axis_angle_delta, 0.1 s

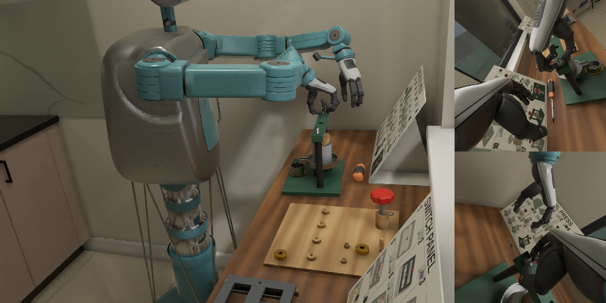R 491 94 192, 0 0 -100, 97 23 0, 6, tips 18 31 107, 18 61 108, 7 43 69. L 587 190 202, 0 0 -100, -33 94 0, 58, tips 15 -10 125, 24 -83 125, 7 -83 126. Base. Camera 380 -1303 680, -14 91 -39, 99 10 -12

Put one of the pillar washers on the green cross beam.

right position: 0.0 0.0 0.1; gripper: 1.2; thumb: 0.0 -0.5 0.1; index: -0.1 0.6 0.0; middle: 0.0 0.0 0.1
left position: 0.0 0.0 0.0; gripper: 5.8; thumb: 0.0 0.0 0.0; index: 0.0 0.0 0.0; middle: 0.0 0.0 0.0
base: 0.0 0.0 0.0
